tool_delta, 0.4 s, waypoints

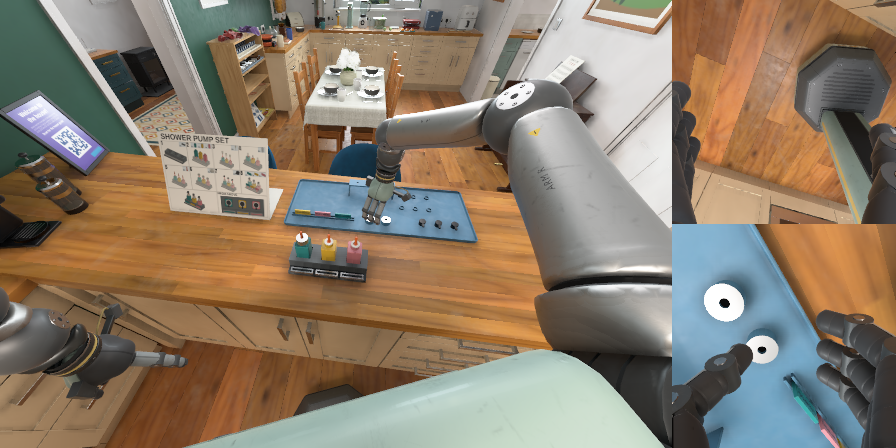R 145 571 559, -5 100 -7, -55 -8 -83, 48, tips 0 -33 145, 23 32 146, 0 32 146, -23 32 146. L -404 551 82, 0 100 0, 98 0 22, 126, tips 0 76 145, 23 -74 147, 0 -74 147, -23 -74 147. Base. Camera 1589, 0 75 67, 100 0 0

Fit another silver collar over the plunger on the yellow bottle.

R526446524501504448501t500500500i500500500m500500500r500501500 L500501500 B500500500
